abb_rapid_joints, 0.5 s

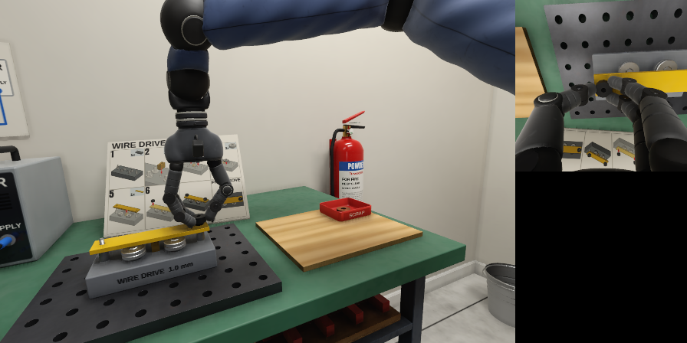R joints -11 126 14 111 -75 32 101, 598 -578 96, 1 0 -100, 92 39 1, 17, tips 0 -19 175, 15 20 177, -15 19 177. Torso joints 479. Base. Camera 408 -115 266, 14 -97 -18, -99 -13 -6
MoveAbsJ [-11.0,126.2,13.9,111.1,-75.4,32.2,100.5], vmax, fine, tool0;
g_MoveTo 16.7;
Set_thumb [0.0,-19.3,174.8];
Set_index [15.2,20.3,177.4];
Set_middle [-15.2,19.4,177.0];
Set_torso [479.1];
Set_base [0.0,0.0,0.0];

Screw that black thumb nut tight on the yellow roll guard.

MoveAbsJ [-11.4,125.9,14.9,111.0,-76.1,32.3,152.6], vmax, fine, tool0;
g_MoveTo 3.6;
Set_thumb [0.0,-17.0,173.9];
Set_index [15.2,18.3,176.9];
Set_middle [-15.2,17.1,176.4];
